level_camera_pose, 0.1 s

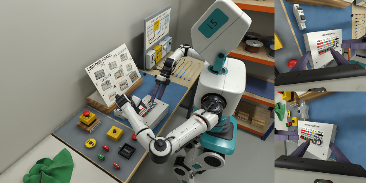R 111 825 889, -34 84 -43, 52 55 66, 91. L 6 824 756, 34 83 44, 51 -56 66, 91. Base. Camera 926, -1 65 76, 100 2 0
R528706472466584457552555566091 L502706439534583544551444566091 B500500500

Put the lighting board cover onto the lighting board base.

R527706471465582455551557564090 L503706440536582545550442564090
